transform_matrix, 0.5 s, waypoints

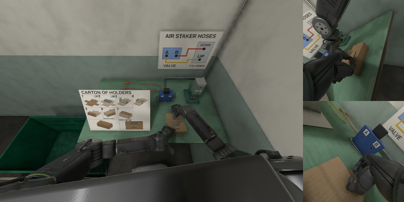R 505 -232 2, 0 0 -100, 98 21 0, 9, tips 15 24 90, 15 55 92, 5 36 62, -8 34 55, -18 33 50. L 329 -147 40, 8 -7 -99, -72 68 -10, 0, tips 28 -66 79, 24 -92 103, 4 -34 54, -8 -32 49, -18 -32 46. Base. Camera 123 -10 740, 57 -7 -82, -12 -99 0
right matrix: -0.209 0.978 0.004 0.505 0.978 0.209 0.001 -0.232 0.000 0.004 -1.000 0.002; gripper: 0.009; thumb: 0.015 0.024 0.090; index: 0.015 0.055 0.092; middle: 0.005 0.036 0.062; ring: -0.008 0.034 0.055; little: -0.018 0.033 0.050
left matrix: -0.688 -0.722 0.076 0.329 -0.726 0.684 -0.071 -0.147 -0.001 -0.104 -0.995 0.040; gripper: 0.000; thumb: 0.028 -0.066 0.079; index: 0.024 -0.092 0.103; middle: 0.004 -0.034 0.054; ring: -0.008 -0.032 0.049; little: -0.018 -0.032 0.046
base: 0.000 0.000 0.000

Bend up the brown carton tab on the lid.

right matrix: -0.210 0.978 0.004 0.505 0.978 0.210 0.001 -0.232 0.000 0.004 -1.000 0.000; gripper: 0.001; thumb: 0.015 0.029 0.090; index: 0.015 0.050 0.092; middle: 0.005 0.037 0.062
left matrix: -0.687 -0.724 0.066 0.329 -0.727 0.684 -0.056 -0.146 -0.005 -0.086 -0.996 0.035; thumb: 0.028 -0.065 0.079; index: 0.024 -0.087 0.103
